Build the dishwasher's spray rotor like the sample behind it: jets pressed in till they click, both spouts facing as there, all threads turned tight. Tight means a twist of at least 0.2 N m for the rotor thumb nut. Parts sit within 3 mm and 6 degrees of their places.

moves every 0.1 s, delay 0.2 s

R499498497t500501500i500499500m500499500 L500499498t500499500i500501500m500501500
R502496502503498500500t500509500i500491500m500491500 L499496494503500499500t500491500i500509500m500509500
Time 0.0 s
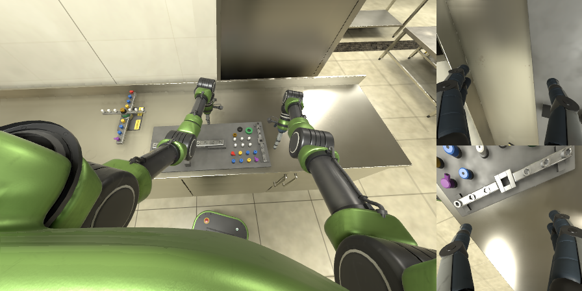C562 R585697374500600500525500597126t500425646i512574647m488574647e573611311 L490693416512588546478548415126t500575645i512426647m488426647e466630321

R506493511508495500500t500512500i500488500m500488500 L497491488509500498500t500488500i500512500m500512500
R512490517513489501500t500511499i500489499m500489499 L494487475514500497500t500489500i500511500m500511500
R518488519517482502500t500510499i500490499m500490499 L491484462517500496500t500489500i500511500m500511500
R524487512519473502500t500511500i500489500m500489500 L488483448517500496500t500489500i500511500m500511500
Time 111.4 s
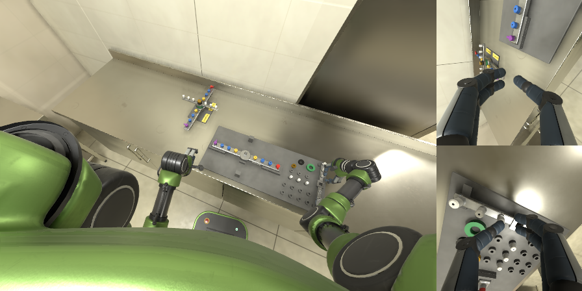C562 R652715319500600490516490402019t500482646i512517647m488517646e586648256 L470682337519564574484577438013t500516645i512486646m488486646e440647224

Rt500503498
Rt500504498
hold
hold
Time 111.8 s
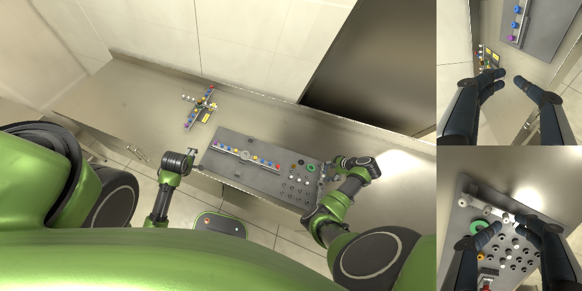C562 R652714321501599490516490402021t500479646i512517647m488517646e587647256 L470682337519564574484576438013t500516645i512486646m488486646e440647224

hold
R491495500
R481491500500501499500
R465494501501502499500
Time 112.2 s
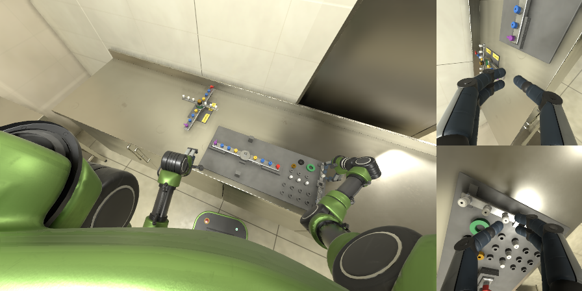C562 R652714321501599490516490402019t500481645i512517647m488517646e586647257 L470682337519564574484577438013t500516645i512486646m488486646e440647224

R452500501501503499500
R442506501501504500500
R437508501501505500500
R436509502501505500500
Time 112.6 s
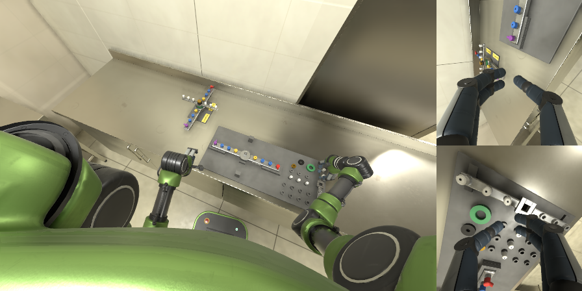C562 R643712322501600490514490401019t500481645i512517647m488517646e579650253 L470682337519564574484577438013t500516645i512486646m488486646e440647224

R437509502501505500500
R443508501501504500500
R451508500501504500500
R463509500
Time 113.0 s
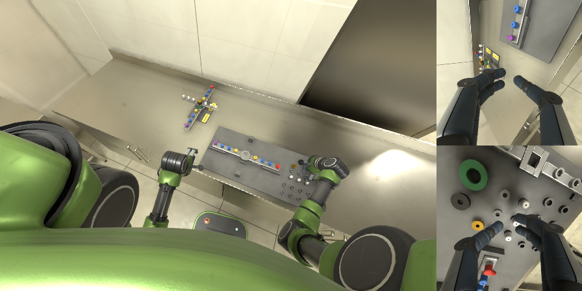C562 R620716323501600491508491401019t500481645i512517647m488517646e567654245 L470682337519564574484577438013t500516645i512486646m488486646e441647224

R475510500501502500500
R487508500
hold
hold
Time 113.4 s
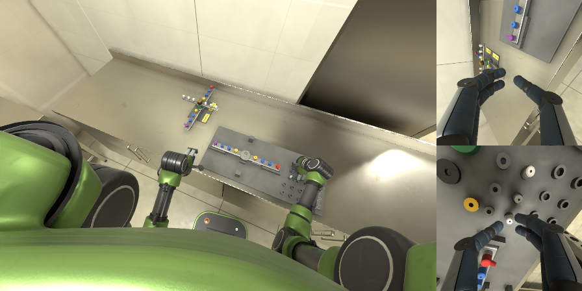C562 R608719323501600492505492400019t500481645i512517647m488517646e561655239 L470682337519564574484577438013t500516645i512486646m488486646e441647224

hold
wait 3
R500504499
R500509500
R500513500500500501500
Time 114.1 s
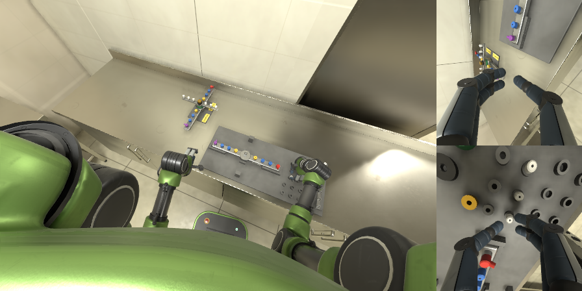C562 R607720323501600492505492400019t500481645i512517647m488517646e560655238 L470682337519564574484577438013t500516645i512486646m488486646e441647224

R500513499t500504500i500496500m500496500
R500510499t500505500i500495500m500495500
R499507499t500505500i500495500m500495500
Rt500505500i500495500m500495500
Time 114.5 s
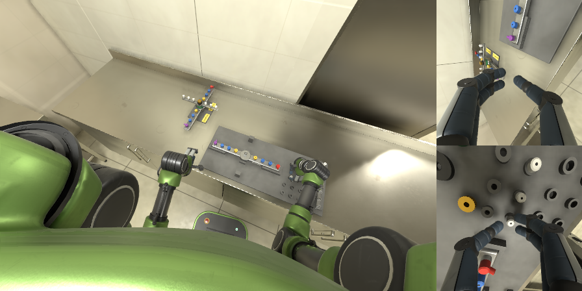C562 R608723323500600492505492400017t500482645i512517647m488517646e561655239 L470682337519564574484577438013t500516645i512486646m488486646e441647224

R499501499t500505500i500495500m500495500
Rt500501500i500498500m500495500
R500499499t500502499i500498499m500498499
R500493499t500505497i500496498m500497498
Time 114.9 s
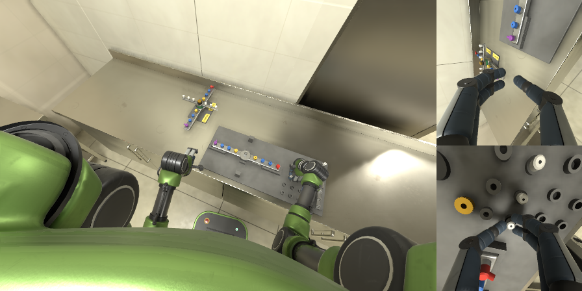C562 R607725323500600492505492400006t500488646i512511647m488511647e561655239 L470682337519564574484577438013t500516645i512486646m488486646e441647224

R501485498t500509496i500494497m500495497
R507479494
R516478489500499500500i500494498m500494498
R530481479500497500500
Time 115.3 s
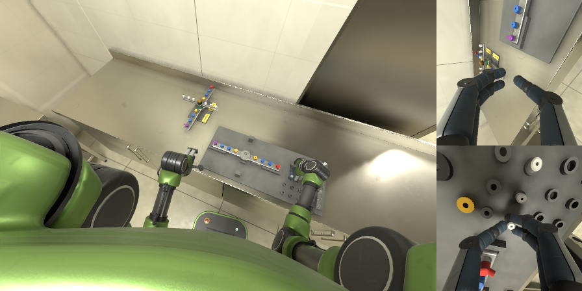C562 R608722323500600492505492400004t500489645i512510646m488510646e561655239 L470682337519564574484577438013t500516645i512486646m488486646e441647224

R544485471500496500500
R554488464500495500500
R557490462500495500500
R555491463500496500500
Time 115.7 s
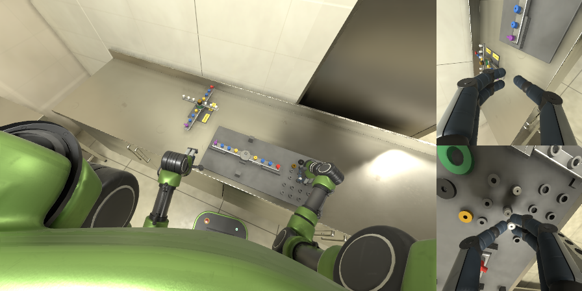C562 R618716316500600493508493401004t500489645i512510646m488510646e562655239 L470682337519564574484577438013t500516645i512486646m488486646e441647224

R550491467500496499500
R539494473
R529497480499497499500
R517499488
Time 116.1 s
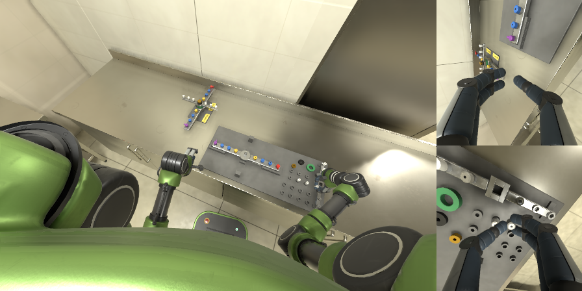C562 R634714306500600493512493401004t500489645i512510646m488510646e567654241 L470682337519564574484577438013t500516645i512486646m488486646e440647224

hold
hold
hold
hold
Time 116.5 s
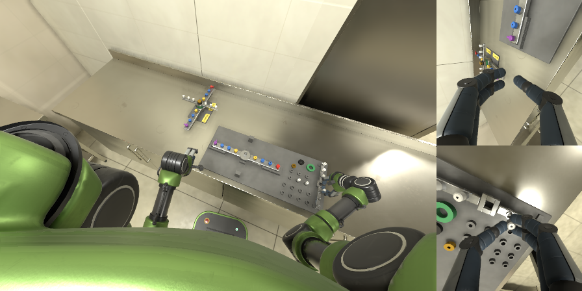C562 R642713301501600493515493401004t500489645i512510646m488510646e571654242 L470682337519564574484577438013t500516645i512486646m488486646e440647224

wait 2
R499503500499500500500
R499507500498500500500
R499510500
R500510500498500500500
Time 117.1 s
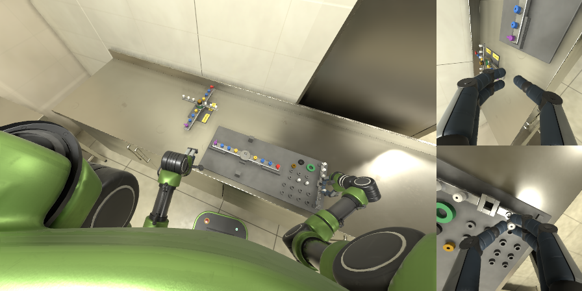C562 R642714301501600492515492401004t500489645i512510646m488510646e571654242 L470682337519564574484577438013t500516645i512486646m488486646e441647224

R500510499
R500508499
R499508499
R499506499t500505498i500496498m500495498
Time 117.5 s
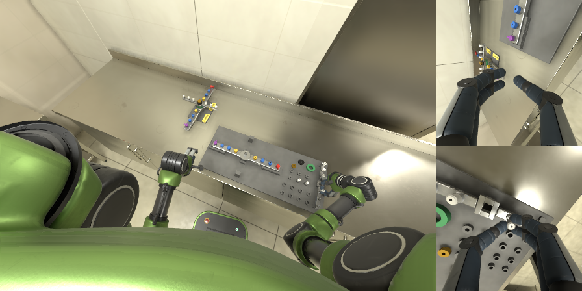C562 R642717301501599490515489402004t500489645i512510646m488510646e572653243 L470682337519564574484577438013t500516645i512486646m488486646e441647224

R499505500t500502499i500499499m500498499
Rt500499500i500501500m500501500
Rt500498500i500502500m500502500
R499500499t500496500i500503500m500503500
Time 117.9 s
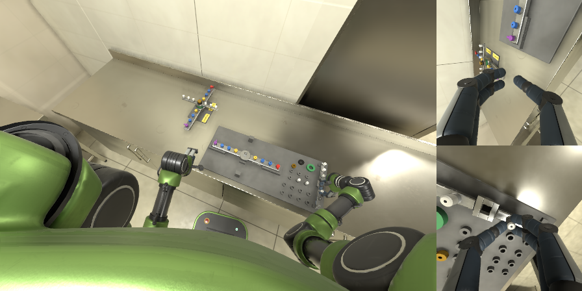C562 R642720301501599489515489402005t500489645i512511646m488511646e572653243 L470682337519564574484577438013t500516645i512486646m488486646e441647224

R499499499t500496500i500504500m500504500
R499498499i500504500m500504500
R499492499i500503500m500503500
R499487498t500498500
R500484496
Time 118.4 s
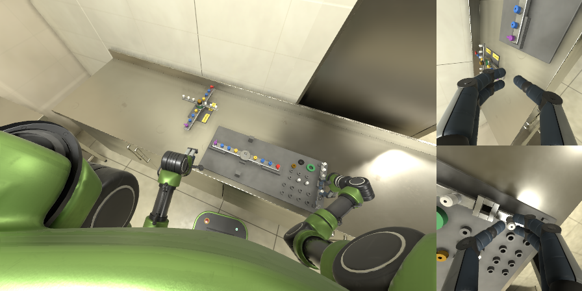C562 R642720301501599489515489402013t500484645i512515646m488515646e572653243 L470682337519564574484577438013t500516645i512486646m488486646e440647224

R500484494
R501489489
R501493486
R501499487
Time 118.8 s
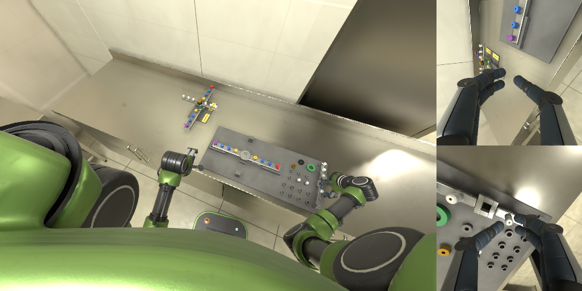C562 R642716300501599490515489402017t500483645i512516646m488517647e571653243 L470682337519564574484577438013t500516645i512486646m488486646e441647224

R501503491
R500508495
R499512497
R499513499
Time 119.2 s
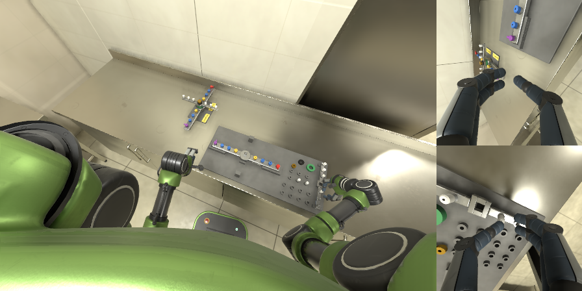C562 R643714297501599490515490402017t500482645i512516646m488517647e570654241 L470682337519564574484577438013t500516645i512486646m488486646e441647224

R499514498t500498501
R499514498t500496502
R499512497t500495504
R499504497t500493504
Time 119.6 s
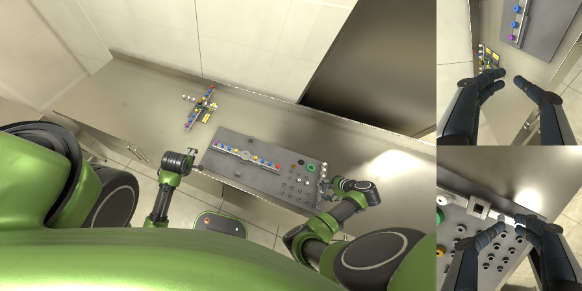C562 R644716297502600491515490402014t500486643i512516646m488517647e571654242 L470682337519564574484577438013t500516645i512486646m488486646e441647224

R499497498t500492505
R498493502t500491505
R498491508t500492504
R498492509
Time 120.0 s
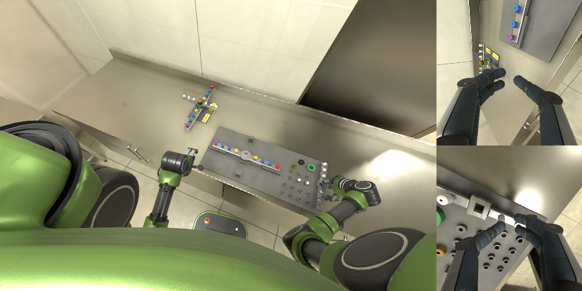C562 R644716297502600491515490402015t500485644i512516646m488517647e571654242 L470682337519564574484577438013t500516645i512486646m488486646e441647224

Rt500499500
Rt500504498
hold
hold
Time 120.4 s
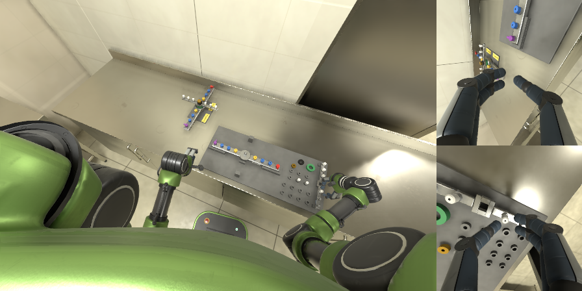C562 R642714299501599489515489402022t500477648i512516646m488517647e571654242 L470682337519564574484577438013t500516645i512486646m488486646e440647224

hold
hold
R493495504501501500500
R486492509
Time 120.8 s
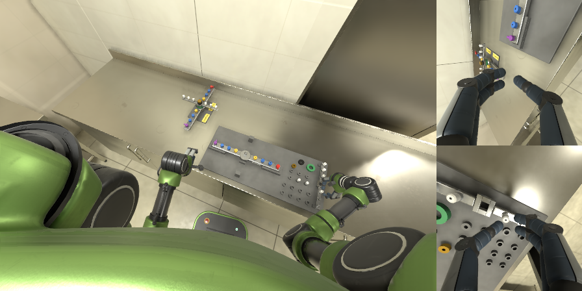C562 R642714299501599489515489402018t500481646i512516646m488517647e571654242 L470682337519564574484577438013t500516645i512486646m488486646e441647224

R474496519501502500500
R465503526501503500500
R458509532501504500500
R456511534502504499500
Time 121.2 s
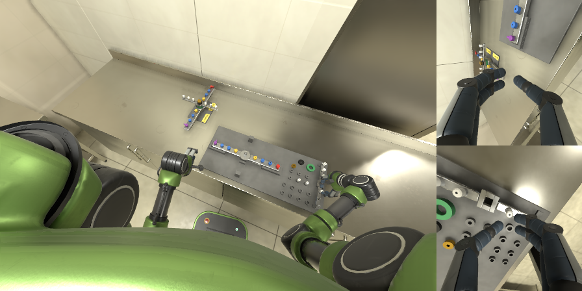C562 R639712302501600490514490401018t500481646i512516646m488517647e569654242 L470682337519564574484577438013t500516645i512486646m488486646e440647224

R458511532502503499500
R464510527502503500500
R473511519
R482511512
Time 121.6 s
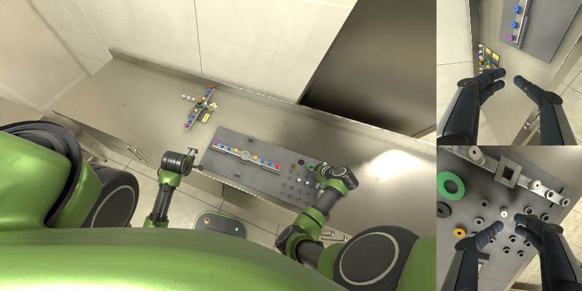C562 R625715313501600491509491401018t500481646i512516646m488517647e564654240 L470682337519564574484577438013t500516645i512486646m488486646e441647224

R491509506501501500500
hold
R499501500
hold
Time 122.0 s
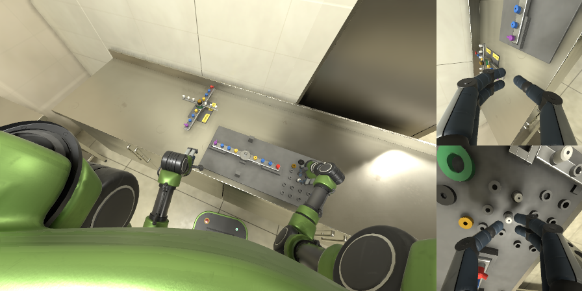C562 R618719318501600492507492401018t500481646i512516646m488517647e563655240 L470682337519564574484577438013t500516645i512486646m488486646e441647224

hold
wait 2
R500504499
R499509499500499500500
R499513499
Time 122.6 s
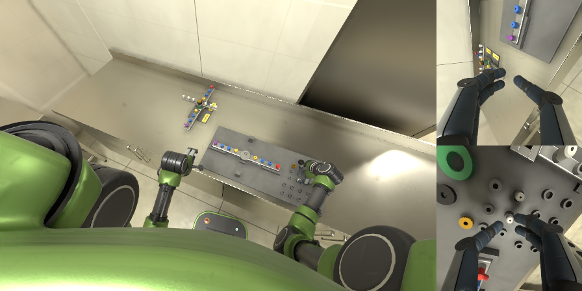C562 R618720319501600492507492401018t500481646i512516646m488517647e563655240 L470682337519564574484577438013t500516645i512486646m488486646e441647224

R499513499t500506499i500497500m500496500
R500510500i500496500m500495500
R500507499t500506499i500496500m500495500
Rt500505500i500496500m500495500
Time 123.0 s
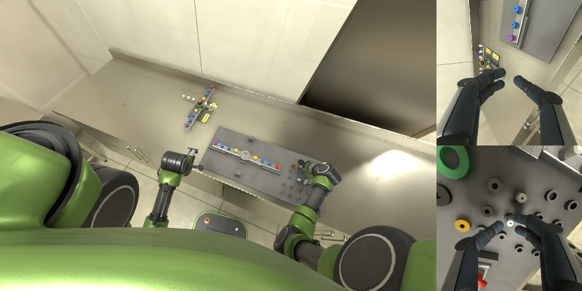C562 R618723319501600492508492401016t500483646i512516646m488516647e563655240 L470682337519564574484577438013t500516645i512486646m488486646e441647224

Rt500504500i500496500m500495500
R499500499t500499500i500501500m500499500
R499499499t500503498i500498499m500497498
R499493499t500506497i500496498m500495497
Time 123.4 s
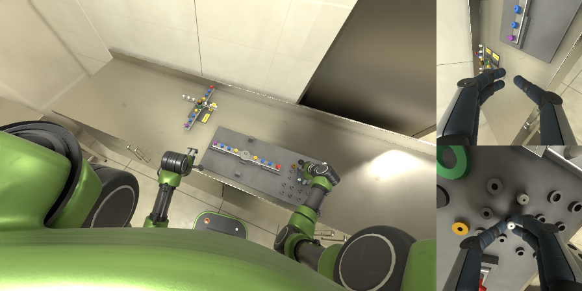C562 R618725319501600492508492401006t500488646i512512647m488511647e563655241 L470682337519564574484577438013t500516645i512486646m488486646e441647224

R500485498t500508496i500494497m500494497
R504479494i500494498
R509478487500499500500t500507497
R517481476500498500500t500506498
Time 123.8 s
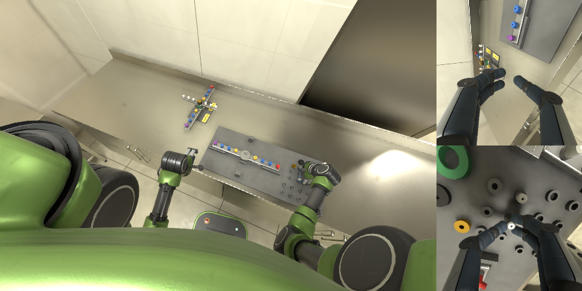C562 R618722318501600492508492401004t500489644i512511646m488510646e563655240 L470682337519564574484577438013t500516645i512486646m488486646e441647224

R525485465500496501500
R532488456500496501500
R535490453500496500500
R533491455500496500500
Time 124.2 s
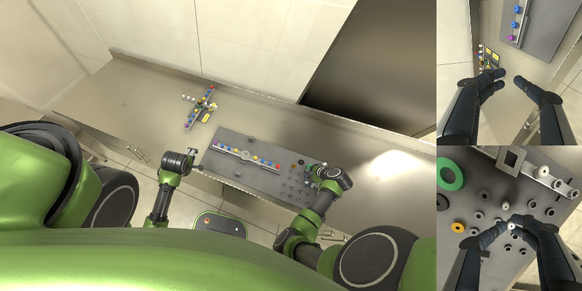C562 R624716310501600493511493401004t500489644i512511646m488510646e562655239 L470682337519564574484577438013t500516645i512486646m488486646e441647224

R529492461499496500500
R523494469499497500500
R517497477499498500500
R510499486
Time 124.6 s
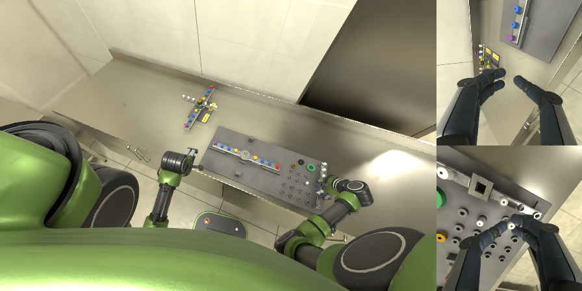C562 R635714296501600493515493401004t500489644i512511646m488510646e563655238 L470682337519564574484577438013t500516645i512486646m488486646e441647224

hold
hold
hold
hold
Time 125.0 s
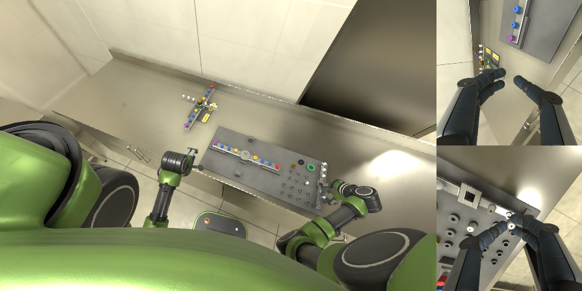C562 R638713292501600493516493402004t500489644i512511646m488510646e565655238 L470682337519564574484577438013t500516645i512486646m488486646e441647224

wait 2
R499503499499500498500
R498507499499500496500
R498510499
R498511499
R499510499500500499500
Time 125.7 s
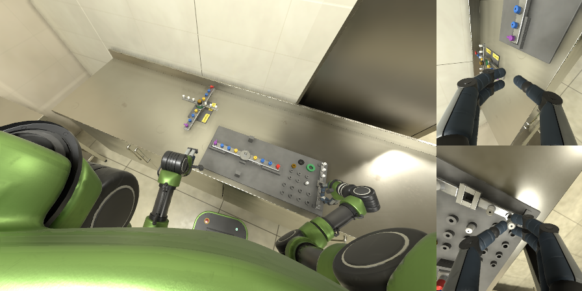C562 R638715292503600492516491402004t500489644i512511646m488510646e564655238 L470682337519564574484577438013t500516645i512486646m488486646e440647224

R499509499
R499508500
R500506500t500505498i500496498m500496498
R499505499t500502500i500499500m500499500
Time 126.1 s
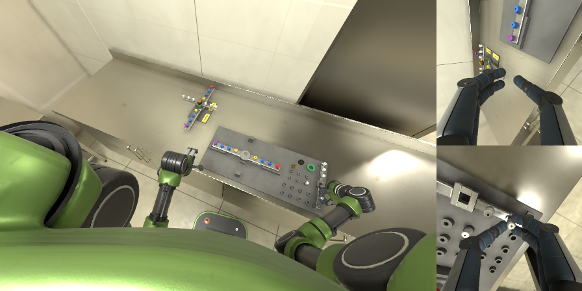C562 R638718291504600491516491402004t500489644i512511646m488510646e563655237 L470682337519564574484577438013t500516645i512486646m488486646e441647224

R500503499t500499500i500501500m500501500
Rt500498500i500502500m500502500
Rt500496500i500503500m500503500
R499499499i500504500m500504500
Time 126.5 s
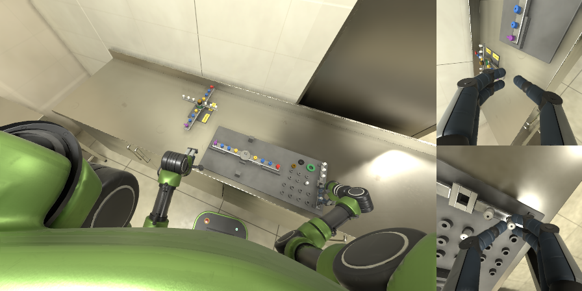C562 R638720292504600491516491402006t500489645i512512646m488511646e563655237 L470682337519564574484577438013t500516645i512486646m488486646e441647224

R499497499
R499492499t500498500m500503500
R499488499t500498500
R500485497
